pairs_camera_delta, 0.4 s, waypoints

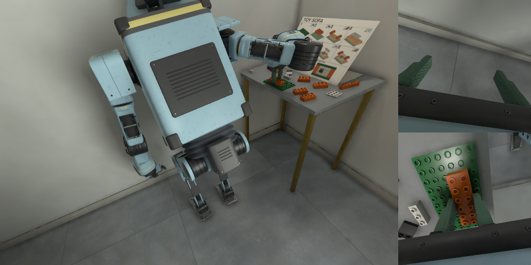R 452 -310 1042, 17 76 63, -91 37 -20, 30. L -308 300 1342, 14 29 95, 86 -51 3, 110. Base. Camera 1251, -18 -76 -63

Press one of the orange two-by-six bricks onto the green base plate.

R: position x=+1 y=+2 z=-1 rotation rx=-0.1 ry=-0.4 rz=-0.3 grip=-30 | L: position x=+0 y=+0 z=+0 | base forward=+0 left=+0 turn_left=+0.0
